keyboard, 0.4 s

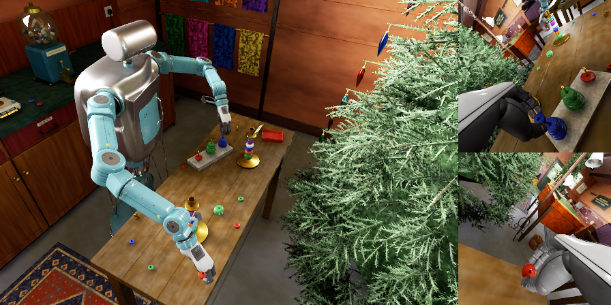R -31 931 475, 0 100 0, 70 0 -72, 25, tips 15 26 125, 24 66 125, 6 66 126. L 23 882 1224, 0 100 0, -47 0 88, 19, tips 15 -28 124, 24 -62 125, 6 -62 125. Base. Camera 1010, 4 64 77, 100 -6 0

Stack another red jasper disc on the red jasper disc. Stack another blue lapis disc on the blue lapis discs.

R> d3 r35 w6 q1 x14 L> f16 x15
